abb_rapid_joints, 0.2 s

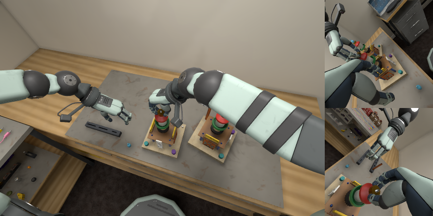R joints 132 19 61 97 27 -32 -69, 466 36 238, 0 -1 -100, 18 98 -1, 19, tips 13 23 104, 20 53 105, 5 56 105, -8 35 48. L joints 163 33 5 121 -6 -38 -81, 409 182 204, 0 0 -100, -21 98 0, 51, tips 13 -8 105, 20 -71 106, 5 -71 105, -8 -34 56. Torso joints 679. Base. Camera 220 -87 675, 50 23 -83, 32 -94 -7
T_ROB_R: MoveAbsJ [132.0,19.0,61.0,96.9,27.4,-32.5,-69.3], vmax, fine, tool0;
T_ROB_R: g_MoveTo 18.8;
T_ROB_R: Set_thumb [12.6,23.0,104.2];
T_ROB_R: Set_index [20.1,53.0,105.4];
T_ROB_R: Set_middle [4.9,55.9,105.2];
T_ROB_R: Set_ring [-8.4,34.6,48.2];
T_ROB_L: MoveAbsJ [163.4,32.7,4.7,120.5,-5.6,-38.4,-80.7], vmax, fine, tool0;
T_ROB_L: g_MoveTo 50.6;
T_ROB_L: Set_thumb [12.6,-7.5,104.5];
T_ROB_L: Set_index [19.8,-70.5,105.6];
T_ROB_L: Set_middle [5.2,-71.0,105.0];
T_ROB_L: Set_ring [-8.3,-34.0,55.8];
Set_torso [679.2];
Set_base [0.0,0.0,0.0];

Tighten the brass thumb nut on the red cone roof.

T_ROB_R: MoveAbsJ [133.2,19.2,61.9,100.1,30.1,-25.8,-60.5], vmax, fine, tool0;
T_ROB_R: g_MoveTo 4.3;
T_ROB_R: Set_thumb [12.9,34.0,101.2];
T_ROB_R: Set_index [18.7,46.5,103.4];
T_ROB_R: Set_middle [4.7,50.1,103.1];
T_ROB_L: MoveAbsJ [163.3,32.6,4.7,120.5,-5.6,-38.4,-80.7], vmax, fine, tool0;
T_ROB_L: g_MoveTo 50.0;
T_ROB_L: Set_thumb [12.6,-8.1,105.3];
T_ROB_L: Set_index [19.9,-70.3,105.6];
T_ROB_L: Set_middle [5.2,-70.6,105.0];
T_ROB_L: Set_ring [-8.2,-33.6,55.6];
